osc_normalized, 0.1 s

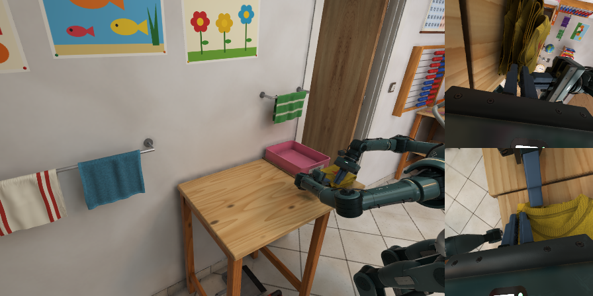R 414 192 63, -1 56 -83, 100 2 0, 5. L 448 227 53, -1 -94 -34, -1 -34 94, 8. Base. Camera -198 1265 762, 77 -48 -43, -52 -85 1

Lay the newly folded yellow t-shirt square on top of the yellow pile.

[0.000, 0.000, 0.000, 0.000, 0.000, 0.000, 0.86, -0.001, 0.007, 0.003, 0.000, 0.000, 0.000, 0.83, 0.000, 0.000, 0.000]
